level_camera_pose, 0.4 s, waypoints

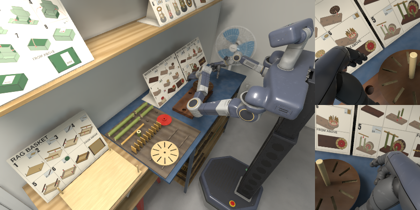R 442 850 1304, -37 89 -25, -61 -3 79, 72, tips 15 -12 123, 15 105 124, 6 44 75, -10 40 66, -21 39 59. L 291 846 1190, 21 96 19, 61 3 -79, 96, tips 15 12 123, 21 -105 124, 4 -106 126, -13 -107 122, -28 -103 103. Base. Camera 990, -2 67 74, 100 2 0
R610713576463589475439497579072t500500500i500500500m500500500r500500500l500500500 L573712547521596519561503421096t500500500i500500500m500500500r500500500l500500500 B500500500

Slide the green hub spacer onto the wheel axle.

R610712576464590475437496577053t499515502i500485502l500500501 L571711546520596519560503420082t500485501i500510501m500510499r500510500l500506504
